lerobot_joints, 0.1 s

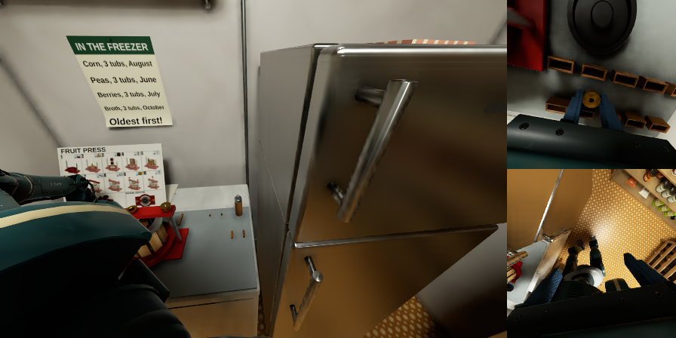R joints 150 45 -99 108 -38 108 -106, 282 -176 516, 0 0 -100, -9 -100 0, 110. L joints 83 100 -131 51 -55 56 -20, 126 764 35, 0 0 -100, -64 77 0, 29. Torso joints 487. Base. Head 34 34. Camera 103 50 585, 69 47 -55, 56 -83 0
{"right_j1.pos": 150.2, "right_j2.pos": 44.8, "right_j3.pos": -98.6, "right_j4.pos": 107.7, "right_j5.pos": -37.7, "right_j6.pos": 108.2, "right_j7.pos": -106.0, "right_grip.pos": 100, "left_j1.pos": 83.4, "left_j2.pos": 99.7, "left_j3.pos": -131.1, "left_j4.pos": 51.5, "left_j5.pos": -54.5, "left_j6.pos": 55.7, "left_j7.pos": -20.2, "left_grip.pos": 26, "t1.pos": 487.3, "forward.pos": 0.0, "left.pos": 0.0, "turn_left.pos": 0.0, "pan.pos": 34.1, "tilt.pos": 33.6}

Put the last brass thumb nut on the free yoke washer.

{"right_j1.pos": 150.2, "right_j2.pos": 44.9, "right_j3.pos": -98.6, "right_j4.pos": 107.8, "right_j5.pos": -37.7, "right_j6.pos": 108.2, "right_j7.pos": -106.0, "right_grip.pos": 100, "left_j1.pos": 78.6, "left_j2.pos": 105.9, "left_j3.pos": -115.1, "left_j4.pos": 58.6, "left_j5.pos": -66.2, "left_j6.pos": 61.8, "left_j7.pos": -10.9, "left_grip.pos": 0, "t1.pos": 487.4, "forward.pos": 0.0, "left.pos": -0.1, "turn_left.pos": 0.0, "pan.pos": 34.0, "tilt.pos": 33.6}
